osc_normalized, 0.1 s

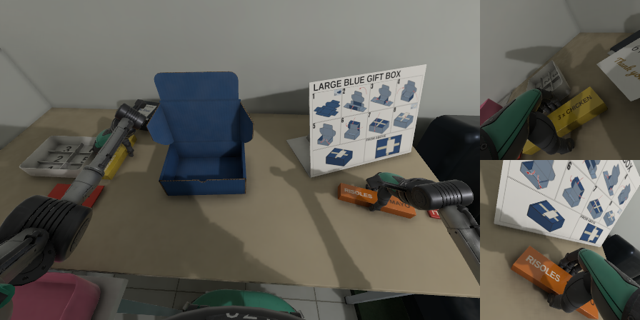R 428 -375 816, -1 1 -100, 97 -25 -1, 46, tips 15 14 124, 21 76 125, 4 75 126, -12 75 122, -28 74 109. L 566 482 821, 0 16 -99, -1 -99 -16, 68, tips 15 -6 124, 21 -88 125, 4 -89 125, -12 -89 122, -27 -90 108. Base. Head 3 45. Camera 117 4 1333, 65 4 -76, 6 -100 -1

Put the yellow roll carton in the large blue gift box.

[0.000, 0.000, 0.000, 0.000, 0.000, 0.000, 0.40, 0.003, 0.042, -0.009, 0.000, -0.021, -0.004, 0.000, -0.011, -0.003, 0.000, 0.000, 0.000, 0.002, -0.007, 0.000, 0.000, 0.000, 0.000, 0.000, 0.000, 0.000, -0.45, 0.000, 0.000, 0.000, 0.000, 0.000, 0.000, 0.000, 0.000, 0.000, 0.000, 0.000, 0.000, 0.000, 0.000, 0.000, 0.000, 0.000, 0.000, 0.000, 0.000]
